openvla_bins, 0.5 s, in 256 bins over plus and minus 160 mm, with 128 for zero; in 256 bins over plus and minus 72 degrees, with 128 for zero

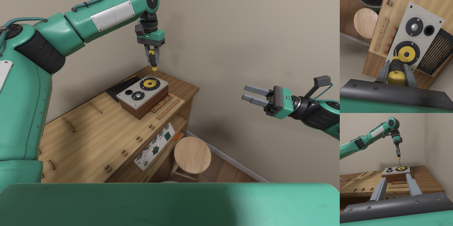R 281 -75 411, -87 -38 32, 50 -67 55, 48. L -80 -257 548, 0 64 77, -91 -32 27, 33. Base. Head 0 50. Camera 539, 0 -63 -77

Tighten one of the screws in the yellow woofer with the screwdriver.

128 128 128 128 128 128 112 128 126 124 128 95 88 0 128 128 128 128 128
